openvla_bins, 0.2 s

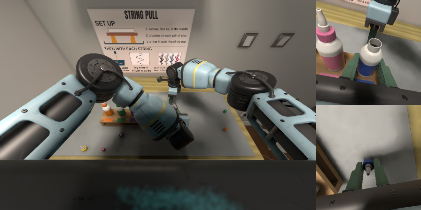R 86 -38 688, -1 64 77, 14 -76 64, 23. L 80 31 567, -1 -39 92, 100 1 1, 38. Base. Head 0 50. Camera 1409, 0 -64 -77

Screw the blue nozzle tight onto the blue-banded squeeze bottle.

127 126 108 129 89 84 43 128 128 128 128 128 128 77 128 128 128 128 128
